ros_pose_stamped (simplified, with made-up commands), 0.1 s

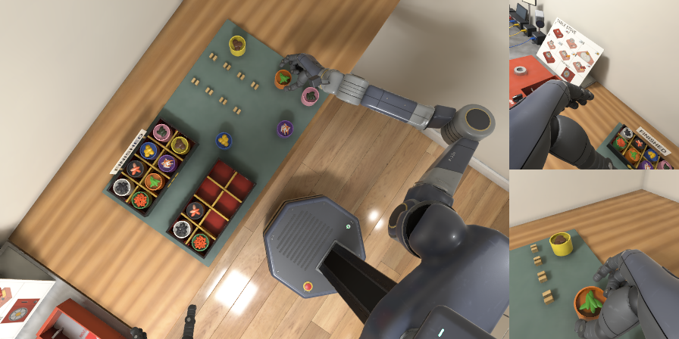R 557 -409 68, 45 45 -77, 70 -71 0, 40, tips 15 9 124, 15 84 126, 7 44 74, -10 40 66, -21 39 59. L 435 245 412, 66 -45 -60, -53 -84 4, 96, tips 15 12 123, 21 -106 124, 4 -106 125, -13 -107 122, -28 -104 102. Camera 450 -70 1060, 2 -5 -100, -82 -57 1
right_pose: {position: {x: 0.5571, y: -0.4090, z: 0.0681}, orientation: {x: -0.870, y: -0.357, z: -0.314, w: 0.131}}
right_gripper: {position: 0.0402}
right_thumb: {thumb_x: 0.0149, thumb_y: 0.0089, thumb_z: 0.1242}
right_index: {index_x: 0.0149, index_y: 0.0845, index_z: 0.1255}
right_middle: {middle_x: 0.0067, middle_y: 0.0436, middle_z: 0.0739}
right_ring: {ring_x: -0.0099, ring_y: 0.0403, ring_z: 0.0658}
right_little: {little_x: -0.0211, little_y: 0.0390, little_z: 0.0593}
left_pose: {position: {x: 0.4355, y: 0.2447, z: 0.4121}, orientation: {x: 0.861, y: -0.240, z: 0.425, w: 0.142}}
left_gripper: {position: 0.0960}
left_thumb: {thumb_x: 0.0150, thumb_y: 0.0120, thumb_z: 0.1231}
left_index: {index_x: 0.0211, index_y: -0.1056, index_z: 0.1242}
left_middle: {middle_x: 0.0040, middle_y: -0.1062, middle_z: 0.1253}
left_ring: {ring_x: -0.0126, ring_y: -0.1069, ring_z: 0.1215}
left_little: {little_x: -0.0282, little_y: -0.1044, little_z: 0.1022}

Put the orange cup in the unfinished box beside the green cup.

right_pose: {position: {x: 0.5577, y: -0.4089, z: 0.0550}, orientation: {x: -0.870, y: -0.357, z: -0.314, w: 0.131}}
right_gripper: {position: 0.0332}
right_thumb: {thumb_x: 0.0149, thumb_y: 0.0137, thumb_z: 0.1242}
right_index: {index_x: 0.0149, index_y: 0.0797, index_z: 0.1255}
right_middle: {middle_x: 0.0067, middle_y: 0.0437, middle_z: 0.0740}
right_ring: {ring_x: -0.0099, ring_y: 0.0403, ring_z: 0.0652}
right_little: {little_x: -0.0208, little_y: 0.0391, little_z: 0.0594}
left_pose: {position: {x: 0.4355, y: 0.2445, z: 0.4121}, orientation: {x: 0.861, y: -0.239, z: 0.425, w: 0.142}}
